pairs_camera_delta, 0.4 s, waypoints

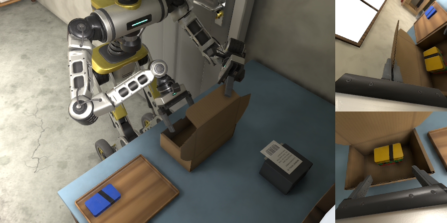R 57 32 1076, 44 87 22, -73 49 -47, 110. L 192 -56 956, -23 82 -52, -24 47 85, 2. Base. Camera 889, 2 -68 -74

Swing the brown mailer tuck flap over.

R: position x=+0 y=+1 z=+2 rotation rx=+0.2 ry=-0.3 rz=+0.0 grip=+1 | L: position x=-3 y=+10 z=+13 rotation rx=-22.6 ry=+15.4 rz=-14.4 grip=-2 | base forward=+0 left=+0 turn_left=+0.0
